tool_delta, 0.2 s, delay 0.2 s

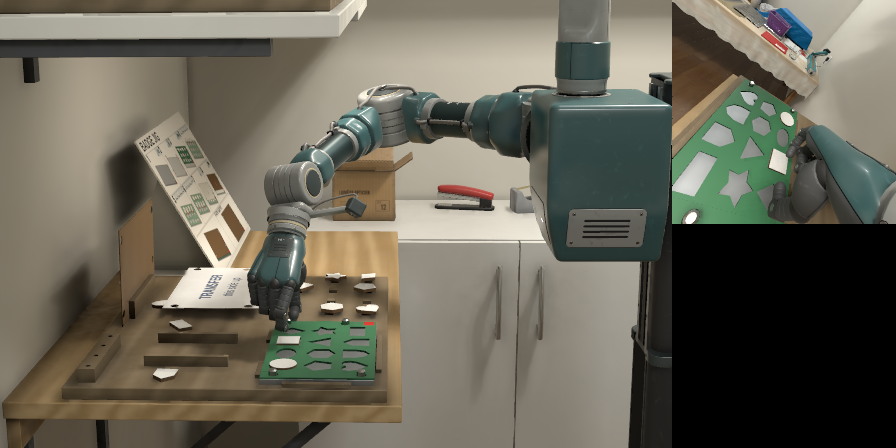R -76 527 1590, 0 100 1, -21 1 -98, 22, tips 16 21 107, 16 73 108, 7 43 68, -10 42 59, -22 40 54. Base. Camera 571, 0 23 97, 100 1 0

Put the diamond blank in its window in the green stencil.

R509421493500501567499t500500500i500500500m500501505r500499506l500499504 B500500500
